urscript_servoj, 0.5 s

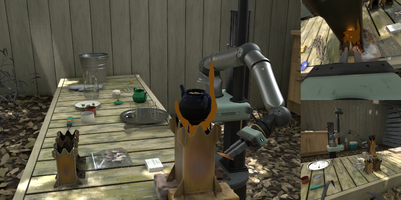R joints -98 67 -14 60 -53 63 127, 212 693 176, 85 8 -52, 0 -99 -16, 17. Torso joints 309. Base. Camera 662 1678 679, -16 -95 -28, -98 18 -2
servoj([-1.7176, 1.1725, -0.2482, 1.0501, -0.9226, 1.1002, 2.2250])
rq_move(216)
set_torso([0.309])
set_base([0.000, 0.000, 0.0000])

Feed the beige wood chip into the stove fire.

servoj([-1.7090, 1.2266, -0.3630, 1.0637, -0.9964, 1.0282, 2.4106])
rq_move(222)
set_base([0.000, 0.000, 0.0001])
